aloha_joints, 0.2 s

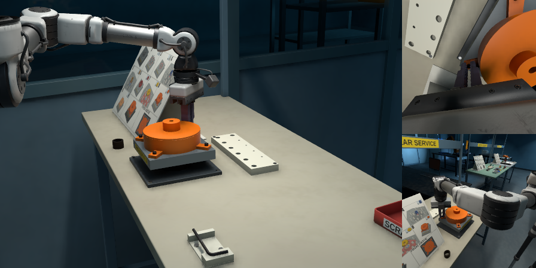R joints -75 99 97 102 -97 -82 21, 701 210 85, 0 0 -100, -74 -67 0, 8. Torso joints 675. Base. Camera 263 -946 490, 36 87 -33, 92 -39 -3
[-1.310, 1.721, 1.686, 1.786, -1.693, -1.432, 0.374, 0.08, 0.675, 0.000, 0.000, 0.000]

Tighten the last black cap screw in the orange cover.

[-1.311, 1.707, 1.674, 1.783, -1.690, -1.445, 0.577, 0.21, 0.676, 0.000, 0.000, 0.000]
